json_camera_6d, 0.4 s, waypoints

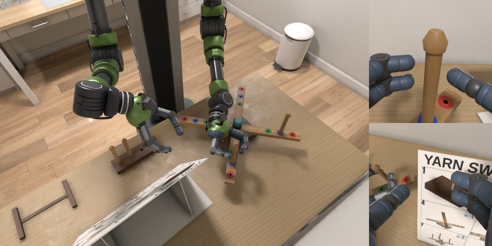R -35 45 686, 71 68 17, -54 68 -49, 47, tips 0 -33 146, 12 31 146, -12 32 147. L 174 106 825, 44 71 -54, -90 37 -25, 32, tips 0 25 130, 12 -24 131, -12 -24 130. Base. Camera 874, -4 -60 -80
{"right": {"position": [-0.035, 0.045, 0.686], "rotation": [0.452, -0.257, -0.855, -0.539, 0.685, -0.490], "gripper": 0.047, "thumb": [0.000, -0.033, 0.146], "index": [0.012, 0.031, 0.146], "middle": [-0.012, 0.032, 0.147]}, "left": {"position": [0.174, 0.106, 0.825], "rotation": [-0.024, -0.596, -0.803, -0.896, 0.370, -0.247], "gripper": 0.032, "thumb": [0.000, 0.025, 0.130], "index": [0.012, -0.024, 0.131], "middle": [-0.012, -0.024, 0.130]}, "base": [0.000, 0.000, 0.000]}

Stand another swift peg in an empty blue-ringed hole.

{"right": {"position": [-0.035, 0.045, 0.686], "rotation": [0.452, -0.256, -0.855, -0.539, 0.685, -0.490], "gripper": 0.047, "thumb": [0.000, -0.032, 0.146], "index": [0.012, 0.031, 0.146], "middle": [-0.012, 0.032, 0.146]}, "left": {"position": [0.172, 0.101, 0.828], "rotation": [-0.024, -0.636, -0.771, -0.897, 0.354, -0.264], "gripper": 0.033, "thumb": [0.000, 0.026, 0.130], "index": [0.012, -0.024, 0.130], "middle": [-0.012, -0.024, 0.130]}, "base": [0.000, 0.000, 0.000]}
